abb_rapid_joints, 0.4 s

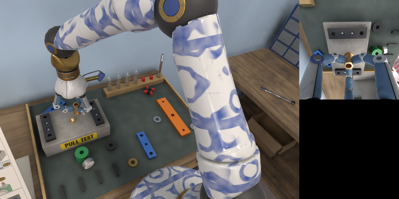R joints 0 37 30 95 -22 54 -112, 517 178 909, -1 -1 -100, -86 51 1, 14, tips 0 -16 131, 13 7 132, -13 7 132. Torso joints 517. Base. Camera 42 229 1453, 56 -40 -73, -47 -88 11
MoveAbsJ [0.0,37.3,29.7,95.0,-21.8,54.1,-111.8], vmax, fine, tool0;
g_MoveTo 14.4;
Set_thumb [0.0,-16.2,131.2];
Set_index [12.6,7.5,132.0];
Set_middle [-13.1,6.8,131.8];
Set_torso [517.0];
Set_base [0.0,0.0,0.0];

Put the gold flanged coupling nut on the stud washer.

MoveAbsJ [-2.1,38.6,29.7,93.5,-22.4,53.8,-110.5], vmax, fine, tool0;
g_MoveTo 0.3;
Set_thumb [0.0,-10.4,127.5];
Set_index [4.3,1.9,126.5];
Set_middle [-3.2,2.8,125.4];
